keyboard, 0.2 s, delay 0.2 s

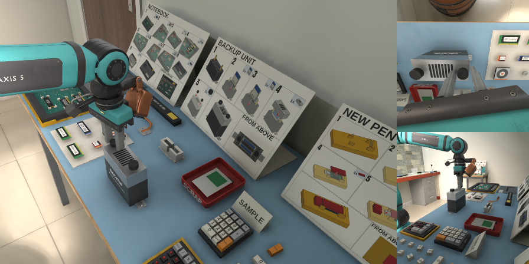R -180 520 583, 0 100 0, -79 0 62, 34. Camera 651, 5 63 78, 100 -8 0

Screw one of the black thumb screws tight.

> q24
